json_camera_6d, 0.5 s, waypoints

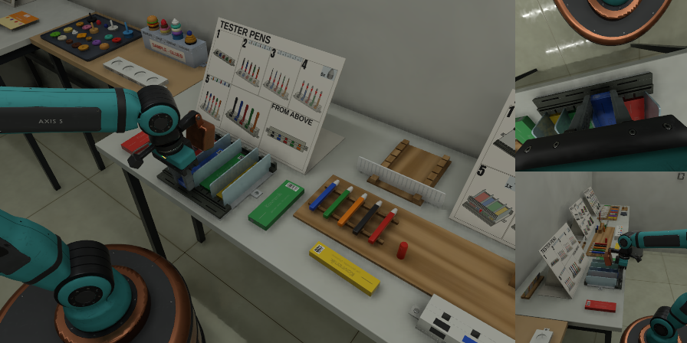R -181 24 1007, 12 67 74, -76 -42 50, 33. Base. Camera 734, -5 -73 -68
{"arm": {"position": [-0.181, 0.024, 1.007], "rotation": [-0.643, 0.617, -0.454, -0.756, -0.418, 0.503], "gripper": 0.033}, "base": [0.000, 0.000, 0.000]}

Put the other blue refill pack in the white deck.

{"arm": {"position": [-0.185, 0.027, 1.004], "rotation": [-0.643, 0.618, -0.453, -0.756, -0.418, 0.504], "gripper": 0.048}, "base": [0.000, 0.000, 0.000]}
